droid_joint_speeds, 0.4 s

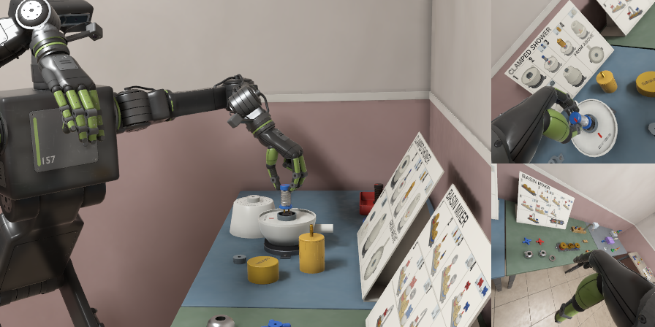R joints 112 37 -74 93 -101 97 -127, 519 -157 376, 0 0 -100, 100 0 0, 96, tips 15 -12 123, 21 106 124, 4 106 125, -13 107 122, -28 104 102. L joints 108 84 -103 123 60 -78 69, 433 397 156, 0 0 -100, -89 -45 0, 18, tips 15 -30 124, 24 -64 125, 7 -63 125, -10 -43 56, -22 -42 50. Torso joints 366. Base. Camera 1690 -722 586, -76 61 -22, 63 78 -4

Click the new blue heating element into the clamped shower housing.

[0.00, 0.00, 0.00, 0.00, 0.00, 0.00, 0.00, 0.00, 0.000, 0.000, 0.000, 0.000, 0.000, 0.000, 0.000, 0.000, 0.000, 0.000, 0.000, 0.000, 0.000, 0.000, 0.000, -0.01, 0.00, 0.00, -0.01, -0.01, 0.01, 0.00, 0.97, 0.000, 0.001, 0.000, 0.001, -0.003, 0.000, -0.002, -0.002, 0.000, 0.000, 0.000, 0.000, 0.000, 0.000, 0.000, 0.000, 0.000, 0.000, 0.000]
